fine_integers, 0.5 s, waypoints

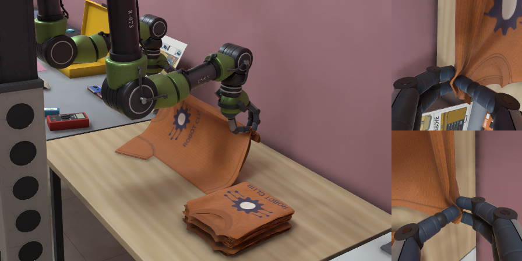R 530 -184 173, 61 0 -79, 79 1 61, 0, tips 0 -5 141, 12 8 144, -12 8 144. L 527 237 172, 61 0 -79, -79 -1 -61, 0, tips 0 6 141, 12 -10 144, -12 -9 145. Base. Camera -461 -1243 770, 55 74 -39, 81 -58 6
52998,-18357,17256,18352,18476,6332,0,0,-542,14066,1152,763,14399,-1151,834,14411,52716,23744,17159,-18456,18339,-6299,0,0,644,14124,1151,-1016,14437,-1152,-910,14486,0,0,0

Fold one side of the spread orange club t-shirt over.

53823,-18463,23053,17205,17305,7743,0,0,1515,12784,1152,-1072,13467,-1152,-1026,13485,53672,23952,22929,-17271,17186,-7653,0,0,-1567,12757,1152,936,13489,-1151,1063,13517,-11,-6,1
